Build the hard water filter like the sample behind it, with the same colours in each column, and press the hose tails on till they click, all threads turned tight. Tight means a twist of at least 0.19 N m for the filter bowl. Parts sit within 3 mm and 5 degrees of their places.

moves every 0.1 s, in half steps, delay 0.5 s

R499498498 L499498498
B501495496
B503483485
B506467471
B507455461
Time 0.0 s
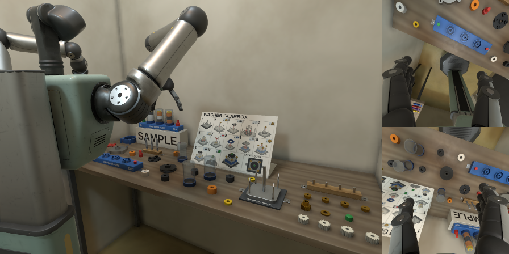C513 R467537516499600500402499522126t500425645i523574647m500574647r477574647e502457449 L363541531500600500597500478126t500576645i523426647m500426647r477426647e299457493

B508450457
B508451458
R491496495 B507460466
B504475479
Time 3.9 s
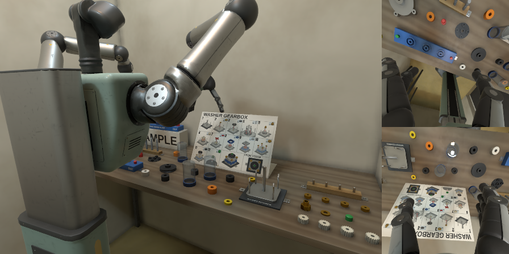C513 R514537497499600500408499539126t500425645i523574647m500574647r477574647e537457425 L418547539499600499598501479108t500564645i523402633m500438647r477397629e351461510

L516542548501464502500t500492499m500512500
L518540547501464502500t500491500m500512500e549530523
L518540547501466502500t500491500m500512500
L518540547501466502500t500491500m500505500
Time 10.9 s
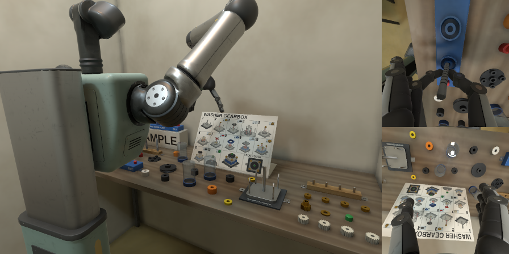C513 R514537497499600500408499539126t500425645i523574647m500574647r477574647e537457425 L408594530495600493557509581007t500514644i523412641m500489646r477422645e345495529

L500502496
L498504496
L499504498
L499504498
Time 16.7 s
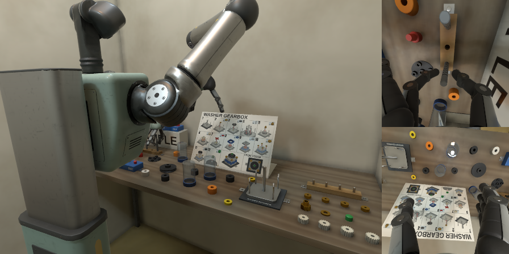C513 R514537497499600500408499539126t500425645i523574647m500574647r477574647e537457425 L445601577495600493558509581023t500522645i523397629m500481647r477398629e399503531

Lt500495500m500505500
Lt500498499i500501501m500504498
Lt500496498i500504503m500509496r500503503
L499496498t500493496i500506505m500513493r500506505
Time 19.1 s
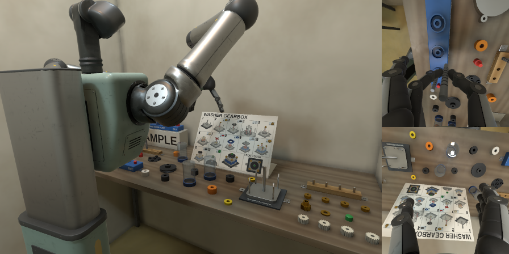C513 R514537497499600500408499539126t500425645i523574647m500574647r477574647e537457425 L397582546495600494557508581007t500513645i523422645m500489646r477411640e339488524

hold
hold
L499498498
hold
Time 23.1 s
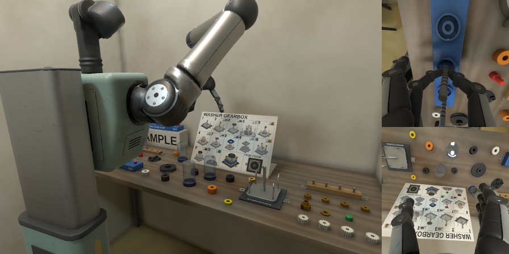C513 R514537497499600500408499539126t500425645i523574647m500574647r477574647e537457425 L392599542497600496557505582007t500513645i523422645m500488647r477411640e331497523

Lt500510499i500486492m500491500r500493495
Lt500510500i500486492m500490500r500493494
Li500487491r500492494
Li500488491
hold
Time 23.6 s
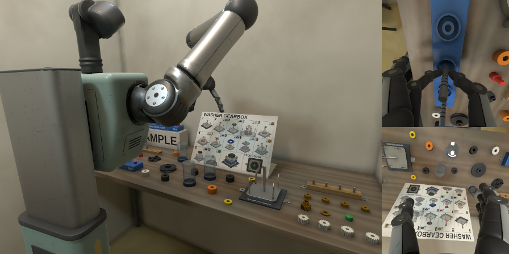C513 R514537497499600500408499539126t500425645i523574647m500574647r477574647e537457425 L391599542497600496557505582012t500516645i523422645m500486646r477411640e331497523

Li500494495r500496497
L501482497t500502500m500498500r500496496
L501458497i500498498
L501440497r500497497
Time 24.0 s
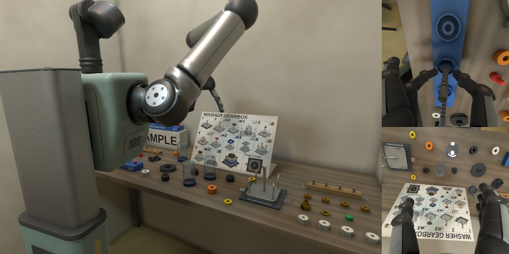C513 R514537497499600500408499539126t500425645i523574647m500574647r477574647e537457425 L391599542497600496557505582031t500525645i523408637m500476646r477405636e331497523

L502430499
L516430517e517460495
L533432543
L549454564498500501500
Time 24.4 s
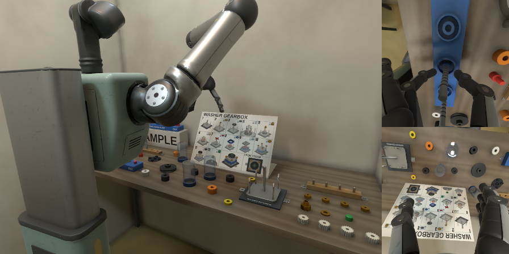C513 R514537497499600500408499539126t500425645i523574647m500574647r477574647e537457425 L391597542497600496557505582035t500527645i523399630m500474646r477400632e330497523

L559482579498500501500
L561506583
L560512581501502502500
L560514581
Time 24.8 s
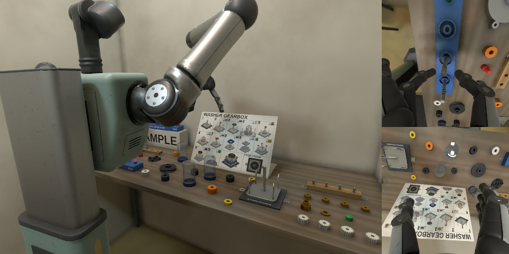C513 R514537497499600500408499539126t500425645i523574647m500574647r477574647e537457425 L393584543497600496557505582038t500528645i523397629m500473646r477398629e330490520

L557514580500500500500e611516523
L558518582500500500500e624524517
L558524582
L546528563
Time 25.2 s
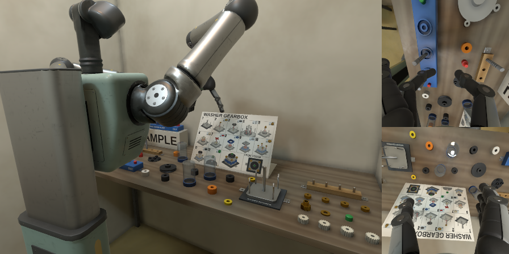C513 R514537497499600500408499539126t500425645i523574647m500574647r477574647e537457425 L404578560496600494557507582038t500528645i523397629m500473646r477398629e347487526

L530530541500502500500
L513522521
L502508506
hold
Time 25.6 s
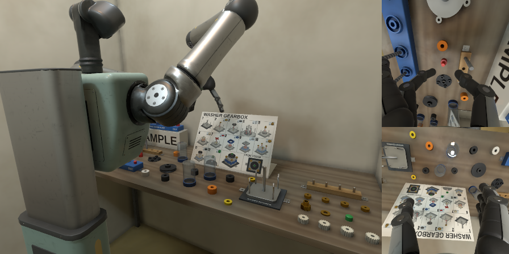C513 R514537497500600500408499539126t500425645i523574647m500574647r477574647e537457425 L418582578495600493557509582038t500528645i523397629m500473646r477398629e372490531

hold
hold
hold
hold
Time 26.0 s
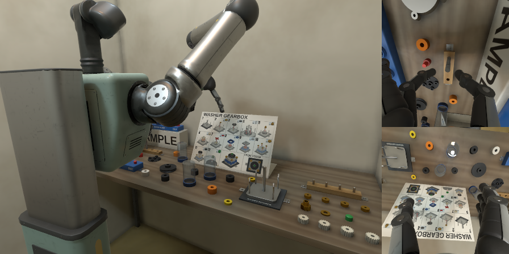C513 R515537497499600500408499539126t500425645i523574647m500574647r477574647e537457425 L426589589495600492558510581038t500528645i523397629m500473646r477398629e390499532

hold
L496498495
hold
hold
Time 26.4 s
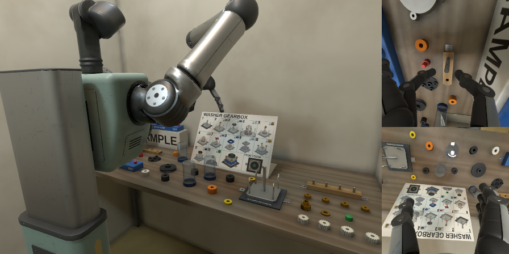C513 R514537497499600500408499539126t500425645i523574647m500574647r477574647e537457425 L426589589495600492558509581038t500528645i523397629m500473646r477398629e390499532

hold
L500510496t500498500m500502500
L500524496t500495500m500504500
L501538497
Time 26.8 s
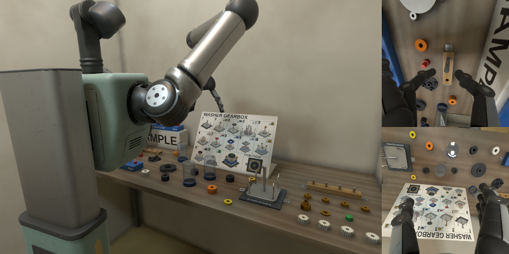C513 R514537497499600500408499539126t500425645i523574647m500574647r477574647e537457425 L426589589495600492558509581038t500528645i523397629m500473646r477398629e390499532

L499546498t500495500m500504500
L498550496t500495500m500504500
L498546496t500495500m500504500
L498534496502500499500t500495500m500504500
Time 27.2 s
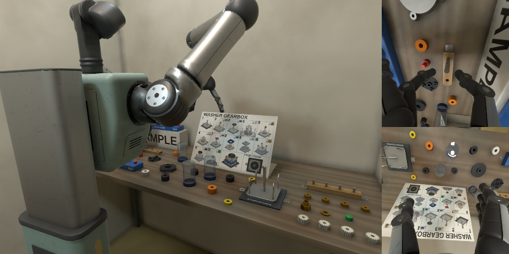C513 R514537497499600500408499539126t500425645i523574647m500574647r477574647e537457425 L426590589495600492558509581037t500528645i523397629m500473646r477398629e390499532

L498522496t500495500m500504500
L498510496t500495500m500504500
Lt500495500m500504500
Lt500495500m500504500
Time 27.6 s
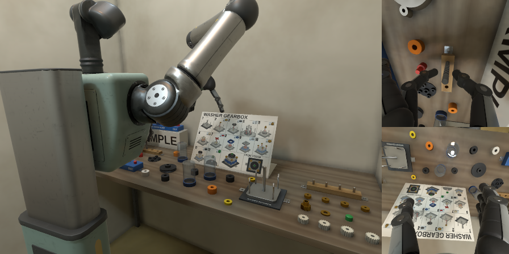C513 R514537497499600500408499539126t500425645i523574647m500574647r477574647e537457425 L426600589495600492558510581027t500523645i523397629m500478646r477398629e390505533

Lt500495500m500504500
Lt500501500m500504500
Lt500501500m500504500
Lt500497499i500500501m500503499
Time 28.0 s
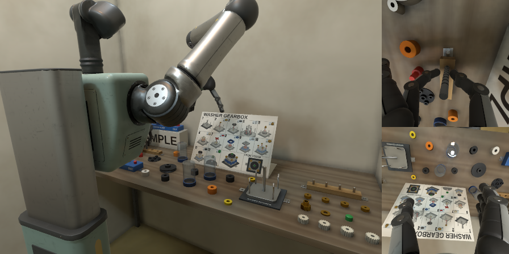C513 R514537497499600500408499539126t500425645i523574647m500574647r477574647e537457425 L426605589495600493558509581017t500517645i523397629m500483646r477398629e390509534

Lt500492497i500503503m500506497r500503503
L499486498t500489496i500506505m500510495r500506505
L499466498i500506505m500511495
L493448494i500506505r500506505
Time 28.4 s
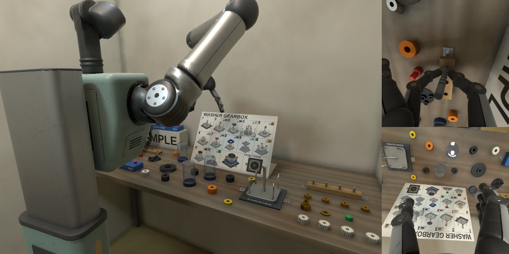C513 R514537497499600500408499539126t500425645i523574647m500574647r477574647e537457425 L426605589495600493558509581010t500514645i523397629m500486647r477398629e390509534

L484438487i500506505r500506505
L466440475i500507505r500507505
L441450458498498501500i500507505r500507505
L424462447i500507504r500506504
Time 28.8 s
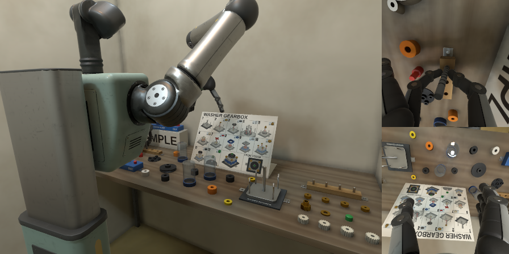C513 R514537497499600500408499539126t500425645i523574647m500574647r477574647e537457425 L426605589495600493558509581008t500513645i523399630m500488646r477399630e390508534

L418470445i500507504r500506504
L420474445
L422476444i500506503e410476477
L420476443
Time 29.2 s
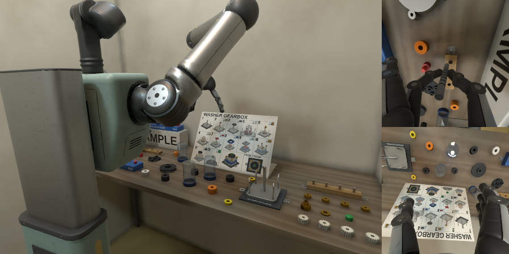C513 R514537497499600500408499539126t500425645i523574647m500574647r477574647e537457425 L423593586495600493558508581007t500512645i523407637m500488646r477407637e383499533

L421476442
L419480441i500504502
L418490443
L424512447
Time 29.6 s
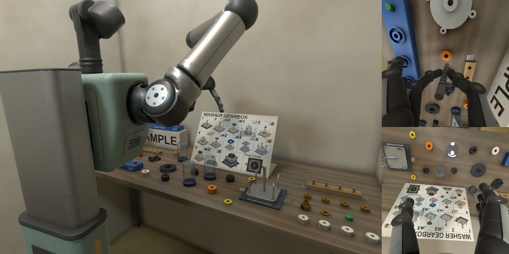C513 R514537497499600500408499539126t500425645i523574647m500574647r477574647e537457425 L406585575495600493557508581007t500512645i523415642m500488646r477414642e358491531

L440542456
L458560468
L480556484e492520501
L495536493
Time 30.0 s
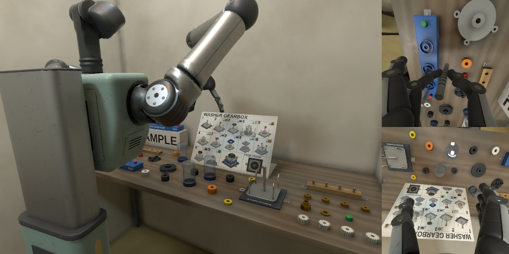C513 R514537497499600500408499539126t500425645i523574647m500574647r477574647e537457425 L388581563495600493558508581007t500512645i523420644m500488646r477415643e337489523

L501512497
hold
hold
L498498496
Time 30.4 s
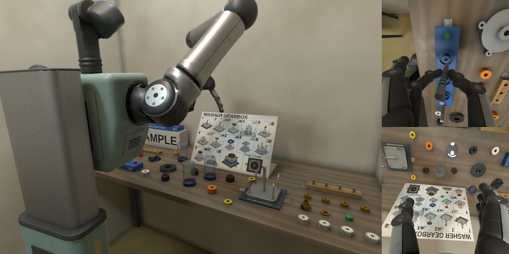C513 R514537497499600500408499539126t500425645i523574647m500574647r477574647e537457425 L374589553495600493558508581007t500512645i523422645m500488646r477415643e322495517

hold
hold
hold
hold
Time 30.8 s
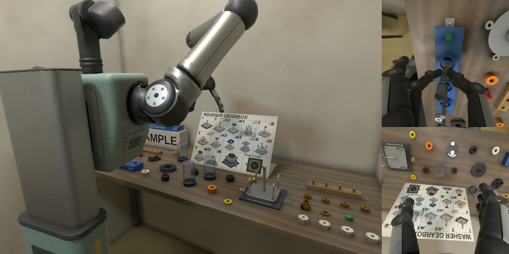C513 R514537497499600500408499539126t500425645i523574647m500574647r477574647e537457425 L374594553495600493558509581007t500512645i523422645m500488646r477415643e322496518

hold
L502500499499500503500
L503504501495500504500
L503506503495500504500
L503506501
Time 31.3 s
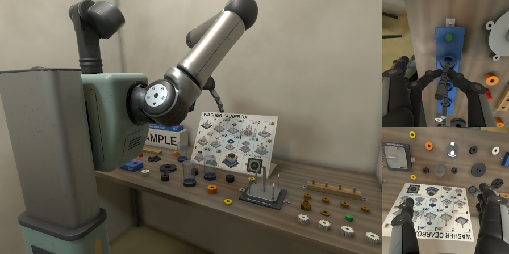C513 R514537497499600500408499539126t500425645i523574647m500574647r477574647e537457425 L374594553495600493558509581007t500512645i523422645m500488646r477415643e322497517

L501504497
L500504496500500500500
L500504496
L501502497
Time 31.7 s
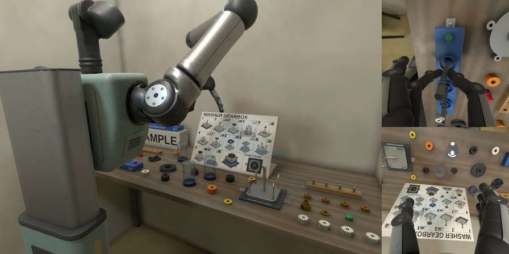C513 R514537497499600500408499539126t500425645i523574647m500574647r477574647e537457425 L374595553493599490557512581007t500512645i523422645m500488646r477415643e324496519

L501502497
L501502497
L501504497
L499504498
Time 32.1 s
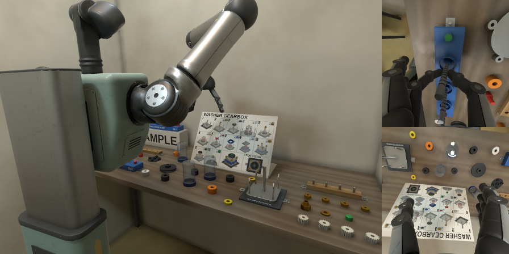C513 R514537497499600500408499539126t500425645i523574647m500574647r477574647e537457425 L374596553493599490557512581007t500512645i523422645m500488646r477415643e326496520

L499504498
L499504498
L501504497
hold
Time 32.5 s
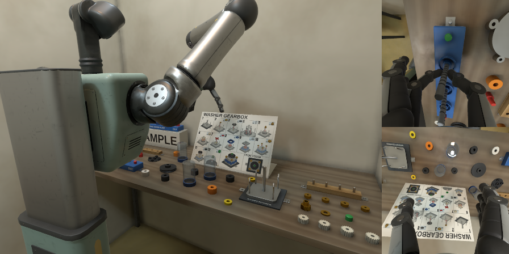C513 R514537497499600500408499539126t500425645i523574647m500574647r477574647e537457425 L374597553493599490557512581007t500512645i523422645m500488646r477415643e326497520

hold
hold
hold
L499498498500498500500t500494498m500509497
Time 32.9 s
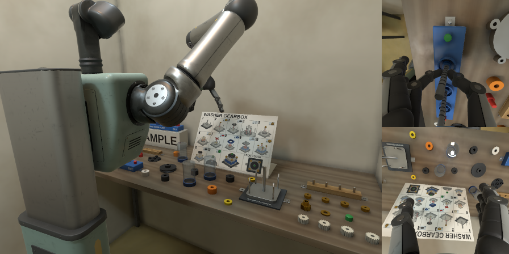C513 R514537497499600500408499539126t500425645i523574647m500574647r477574647e537457425 L374598553493599490557512581007t500512645i523422645m500488646r477415643e326498520

Lt500498499m500504499
L499500498500498500500t500501500m500499500
hold
Lt500501500m500499500
L501498497t500501500
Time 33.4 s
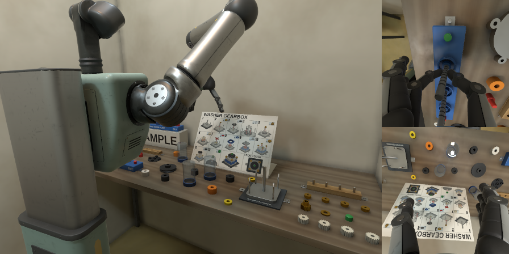C513 R514537497499600500408499539126t500425645i523574647m500574647r477574647e537457425 L374599553493599490557512581007t500512645i523422645m500488646r477415643e326498520

Lt500503500m500498500
Lt500508500i500493496m500493500r500495497
Lt500511500i500486492m500490500r500491494
L501496497t500510500i500486492m500491500r500491494
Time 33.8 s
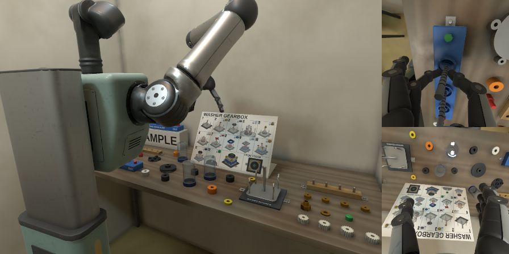C513 R514537497499600500408499539126t500425645i523574647m500574647r477574647e537457425 L374599553493599490556512582010t500514645i523422645m500486646r477415643e326498520

Li500487491m500495500r500492494
Li500488491r500493494
L501498497
Li500494495r500495496
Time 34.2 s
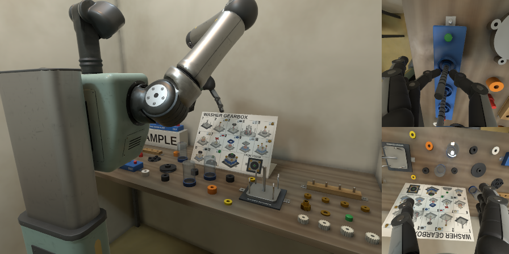C513 R514537497499600500408499539126t500425645i523574647m500574647r477574647e537457425 L374599553493599490556513582018t500518645i523419644m500482646r477413641e326498520

Ri500502499r500502499 Li500497497
Ri500510496r500510496 Lr500495496
Ri500517491r500517491 Lr500496496
Ri500515492r500515492 Lr500496496
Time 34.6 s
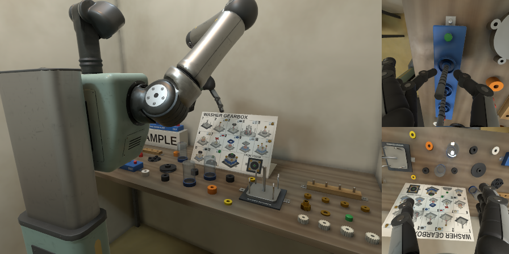C513 R514537497499600500408499539126t500425645i523574647m500574647r477574647e537457425 L374598553493599490556512582033t500526645i523402633m500475646r477405636e326498520

Ri500516490r500516490
Ri500515489r500515489
hold
hold
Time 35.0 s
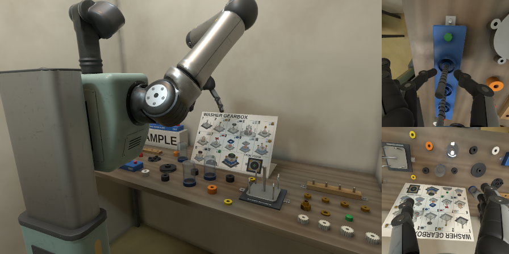C513 R514537497499600500408499539126t500425645i523579645m500574647r477579645e537457425 L374598553493599490556512582033t500526645i523398629m500475646r477401632e326498521

Ri500504496r500504496
hold
R504506494500494500500t500503500i500503497m500497500r500503497 L501486497t500504500m500496500
R510518492500486500500t500507500m500493500 L501466497t500507500m500493500
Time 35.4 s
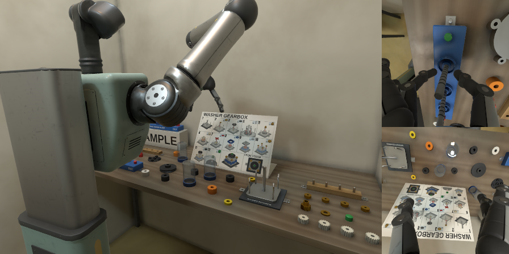C513 R514537497499600500408499539126t500424645i523599632m500574647r477599632e537457425 L374598553493599490556512582033t500526645i523398629m500475646r477401633e326498521

R514530488500476500500t500510500m500490500 L502446499t500510500m500490500
R517540484500468500500t500511500m500490500 L503434501t500512500m500489500
R520544481500464500500t500509500m500490500r500503497 L504436505503492501500
R521546483498462501500t500508500m500490500 L505444513504478500500e507476495
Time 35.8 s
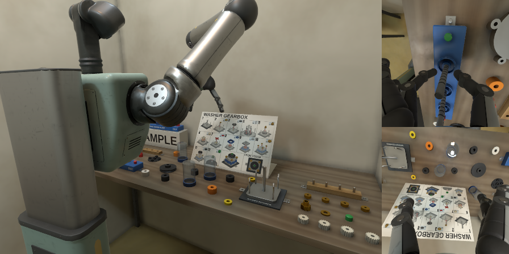C513 R514537497499600500408499538126t500425645i523600632m500574647r477600632e537457425 L374598553493599490556513582033t500526645i523398629m500475646r477401633e326498521

R519546483498462501500t500506499m500489499 L507450521506468500500e507476495
R519546483500464500500t500506499m500489499 L506454526508466499500e509478496
R521546483500462500500t500506500m500489500e528532499 L508454529507466497500m500499500e514472496
R520546481498462501500t500507500m500489500e529536501 L508454529507466497500e516472497
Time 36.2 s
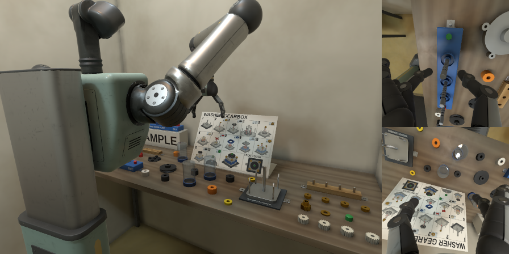C513 R517545495500600500402500519108t500436646i523599632m500562647r477599632e540460424 L375587554493599490555512582054t500536645i523398629m500465646r477401633e325494519

R520546481499464503500t500508500m500494501e522528500 L510456528508466499500e515478500
R521548483498464501500t500509500m500495500e520526500 L509458531507466497500
R520544485500464500500t500509500e525536503 L507464527506470498500
R519546483500464500500t500509500e526538500 L504472520506476498500e516484502
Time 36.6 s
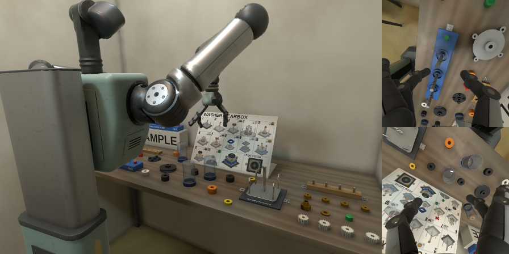C513 R522556492500600499400499490088t500443645i523599632m500549646r477599633e544464423 L376576559496600494535507593061t500540645i523398629m500462646r477401633e325489517

R520546481500462500500t500508500i500502498m500483498r500503498e517528499 L505480511504486498500e511486500
R520546481498462501500t500497500i500503497m500499500r500504496e514526498 L502490504e509492501
R519546483499462503500t500499499e520538500
R519546483501462502500t500502500e521540498
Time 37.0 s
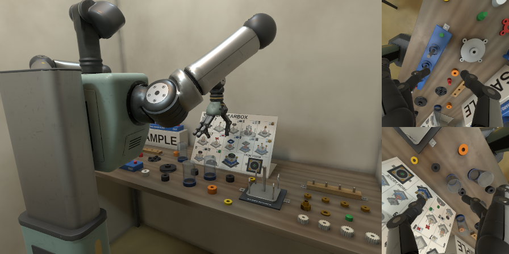C513 R526566488499600498407498463072t500451645i523599632m500541647r477599633e549471423 L378567566499600498510502600062t500540645i523398629m500461646r477401633e328484516

R519546483500462500500i500503498r500501499e521540498
R519546483498464501500e519542499
R519548483499464503500t500502500i500504496
R517548484501462502500
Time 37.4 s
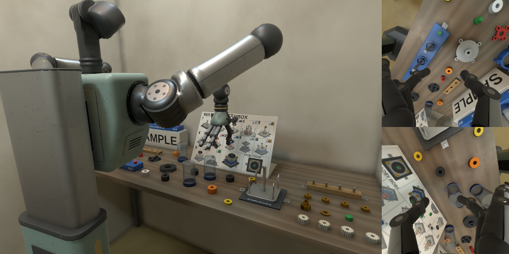C513 R531576485499600497422497438059t500456645i523599633m500533646r477601631e554478422 L379564569500600500501500600062t500541645i523398629m500461646r477401633e330482516

R515546485500462500500i500502498e513538501
R514548486498462501500e514540503
R512544488499466503500e510532502
R508534492501476502500e506528504
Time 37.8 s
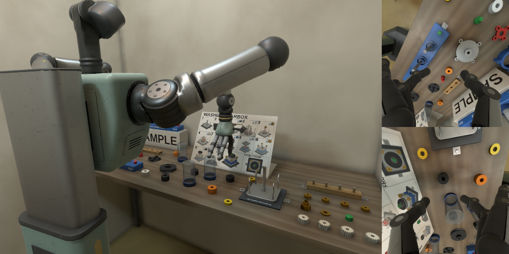C513 R535587482499600496443496418062t500459645i523600631m500538647r477602629e559487420 L379564569500600500501500600062t500541645i523398629m500461646r477401633e330482516

R502522495500484500500e506524504
hold
hold
R499498498
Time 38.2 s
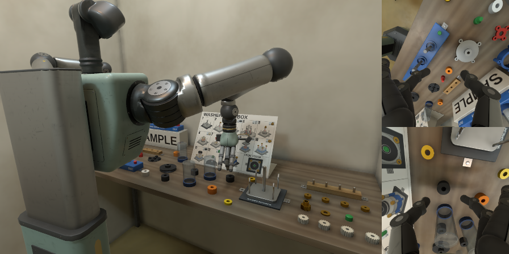C513 R539598479499600495468495405062t500459645i523603629m500538647r477602629e562495420 L379564569500600500501500600062t500541645i523398629m500461646r477401633e330482516

hold
hold
hold
R498498496
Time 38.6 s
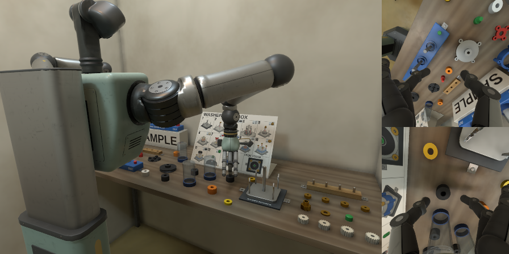C513 R539602479499600495478495403062t500459645i523603629m500538647r477602629e563500420 L379564569500600500501500600062t500541645i523398629m500461646r477401633e330481516

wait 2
R501498497
hold
R499500498t500502500m500498500
R494510502t500505500m500495500
R490524506
R492540506t500505500m500495500e503532518
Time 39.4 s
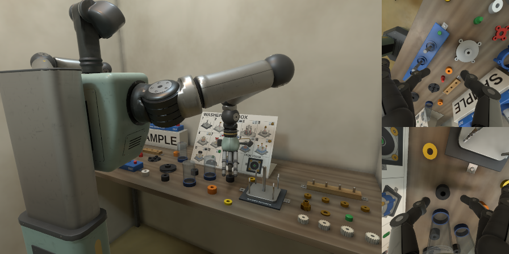C513 R539602479499600495478495403062t500459645i523603629m500538647r477602629e563500420 L379564569500600500501500600062t500541645i523398629m500461646r477401633e330481516

R496550502t500505500m500495500e504540516
R499542498t500505500m500495500 L499498498
R499528498t500505500m500495500
R499514498t500506500m500495500
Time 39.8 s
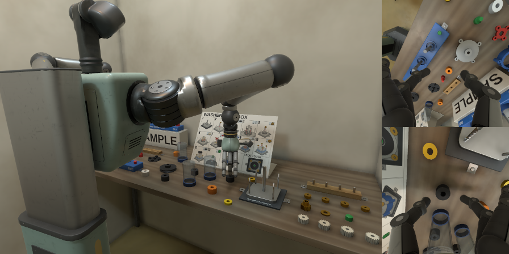C513 R539603479499600495478495403059t500460645i523603629m500537647r477602629e563500420 L379564569500600500501500600062t500541645i523398629m500461646r477401633e330481516

R498508494500498500500t500505500m500495500
Rt500505500m500495500
Rt500505500m500495500
Rt500505500m500495500
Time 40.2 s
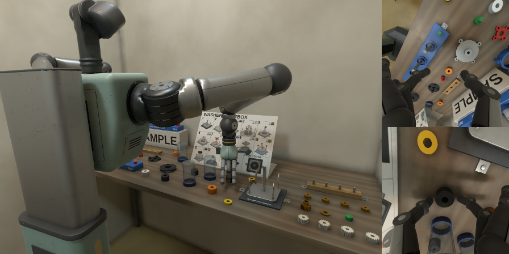C513 R538612480499600495478495403048t500466645i523603629m500531647r477602629e563506424 L379564569500600500501500600062t500541645i523398629m500461646r477401633e330482516

Rt500505500m500495500
R497504493m500495500
R497484493t500503499i500499501m500496498
R498456494496500502500t500508498i500496504m500489496r500496503
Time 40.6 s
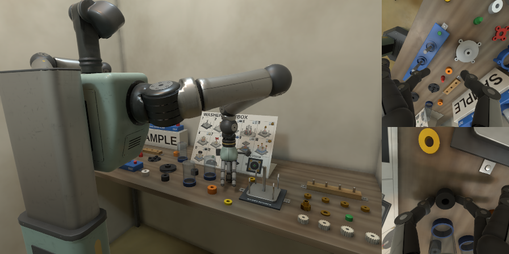C513 R538613481500600497478497403039t500469645i523603629m500526647r477602629e564507423 L378564569500600500501500600062t500541645i523398629m500461646r477401633e330482516

R499422498t500511497i500494505m500483494r500494505
R497402497t500507498i500494505m500490497r500494505
R490398502500504500500t500506499i500494505m500492498r500494505e492456490
R480400510500506500500t500507498i500494505m500490497r500494505e483440505
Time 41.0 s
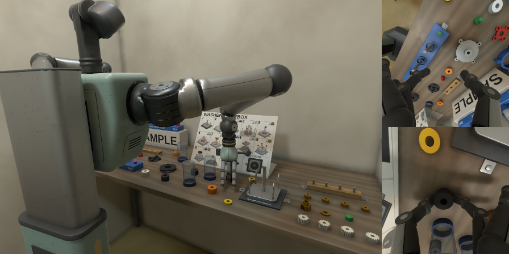C513 R538613481500600497478497403034t500470645i523603629m500522647r477602629e564507423 L379564569500600500501500600062t500541645i523398629m500461646r477401633e330482516

R461412521498508501500t500509498i500493505m500488496r500493505e474434526
R439430530498508501500t500510497m500486495r500493504e467434544
R423456539500506500500t500509498m500488496r500493504e460442560
R414476543500506500500t500510497i500495503m500486495r500493504e458460572
